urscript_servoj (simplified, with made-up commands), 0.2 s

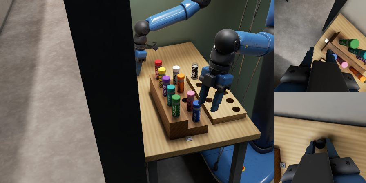R joints -9 19 63 2 -66 -7, 598 -129 23, 27 7 -96, 27 -96 0, 40. L joints 26 0 116 0 -98 0, 443 392 173, 27 13 -96, 43 -90 0, 44. Torso joints 843. Base. Camera 808 1117 832, -14 -79 -60, -97 23 -8
right: servoj([-0.1538, 0.3340, 1.1029, 0.0305, -1.1572, -0.1246])
right: rq_move(146)
left: servoj([0.4526, -0.0068, 2.0180, 0.0015, -1.7114, -0.0030])
left: rq_move(135)
set_torso([0.843])
set_base([0.000, 0.000, 0.0000])

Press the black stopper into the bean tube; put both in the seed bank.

right: rq_move(200)
set_base([0.000, 0.000, 0.0001])
